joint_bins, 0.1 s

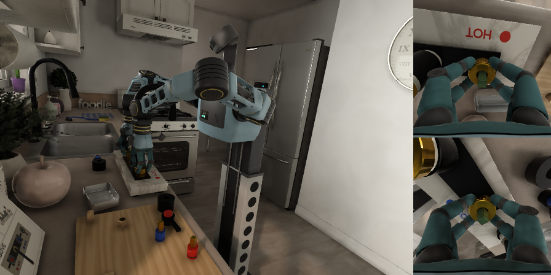R joints 109 45 -117 115 -83 72 -76, 423 -156 77, 0 0 -100, 80 -61 0, 21, tips 19 -17 131, 19 20 130, -19 20 131, -19 -18 130. L joints 112 17 -120 100 -72 65 167, 433 34 77, 0 0 -100, -5 100 0, 18, tips 19 17 130, 19 -17 130, -19 -20 130, -19 19 130. Torso joints 752. Base. Camera 678 818 412, -54 -81 -24, -84 53 9

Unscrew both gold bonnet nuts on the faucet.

128 128 128 128 129 128 131 16 129 122 130 127 136 131 128 136 131 128 122 131 128 128 128 127 128 129 125 9 129 134 130 127 118 133 127 118 132 127 138 133 128 128 128 128
